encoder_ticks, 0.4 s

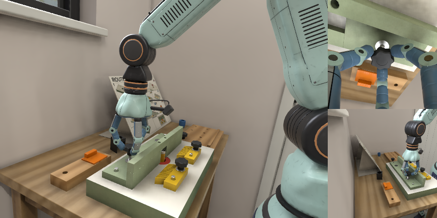R joints -5 8 116 -1 45 -68, 388 34 81, 1 0 -100, 29 96 0, 31, tips 0 -23 147, 20 11 147, -21 12 147. Torso joints 171. Base. Camera 167 481 312, 29 -93 -23, -94 -32 10
1994,2134,3373,2036,2556,1280,31,0,-23,147,20,11,147,-21,12,147,171,0,0,2048

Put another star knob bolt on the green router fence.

1995,2148,3378,2036,2538,1278,15,1,-12,143,8,2,141,-10,4,142,171,0,0,2048
